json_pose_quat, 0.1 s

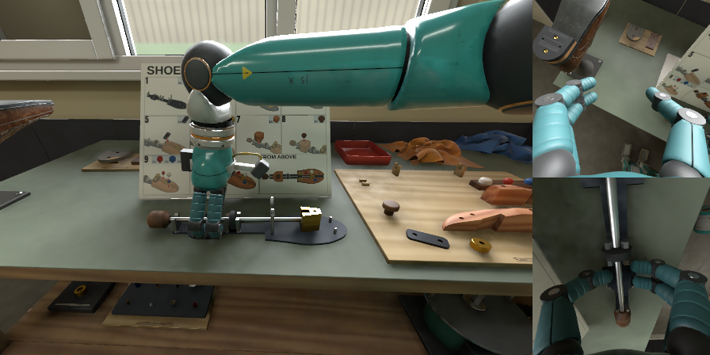R 488 45 14, 0 10 -99, -99 13 1, 23, tips 0 -19 129, 12 19 130, -12 22 130. L 507 349 259, 60 16 -79, 26 -97 0, 69, tips 0 44 145, 12 -43 147, -12 -43 147. Base. Head -7 28. Camera 197 -11 252, 88 -11 -46, -12 -99 0
{"right": {"position": [0.488, 0.045, 0.014], "rotation": [0.034, -0.660, 0.750, 0.039], "gripper": 0.023, "thumb": [0.000, -0.019, 0.129], "index": [0.012, 0.019, 0.130], "middle": [-0.012, 0.022, 0.130]}, "left": {"position": [0.507, 0.349, 0.259], "rotation": [0.042, -0.937, -0.123, -0.325], "gripper": 0.069, "thumb": [0.000, 0.044, 0.145], "index": [0.012, -0.043, 0.147], "middle": [-0.012, -0.043, 0.147]}, "base": [0.000, 0.000, 0.000], "head": [-0.121, 0.480]}

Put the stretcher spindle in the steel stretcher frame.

{"right": {"position": [0.488, 0.045, 0.013], "rotation": [0.034, -0.659, 0.750, 0.039], "gripper": 0.021, "index": [0.012, 0.019, 0.131], "middle": [-0.012, 0.019, 0.130]}, "left": {"gripper": 0.070}, "head": [-0.120, 0.480]}
